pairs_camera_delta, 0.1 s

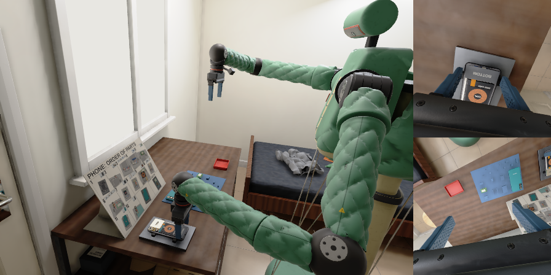R 43 -211 1158, -6 93 36, -41 31 -86, 110. L -97 362 901, -6 93 36, -28 33 -90, 73. Camera 720, 6 -93 -36

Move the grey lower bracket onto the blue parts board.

R: position x=+0 y=+0 z=+0 rotation rx=+0.0 ry=+0.0 rz=+0.1 | L: position x=+1 y=+3 z=+1
